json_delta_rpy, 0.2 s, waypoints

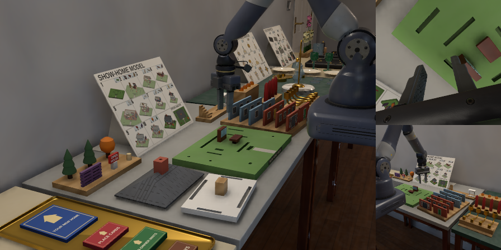R 478 30 118, 0 1 -100, -88 48 0, 39. Base. Camera -65 1354 509, 44 -84 -30, -89 -46 -1

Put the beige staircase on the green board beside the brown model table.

{"arm": {"position": {"x": 32.5, "y": -32.6, "z": 0.4}, "rotation": {"roll": -0.4, "pitch": -0.2, "yaw": -13.0}}, "base": {"forward": 0.1, "left": 0.0, "turn_left": 0.0}}
